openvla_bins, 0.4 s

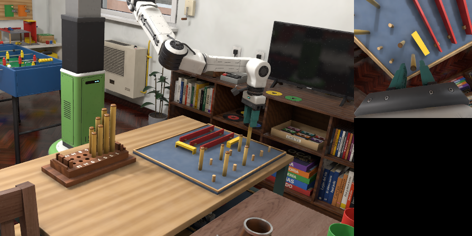R 302 17 1623, -9 94 34, -43 -34 84, 35. Base. Camera 658, 8 -94 -33

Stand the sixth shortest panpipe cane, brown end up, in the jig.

128 136 131 128 127 128 1 128 128 128
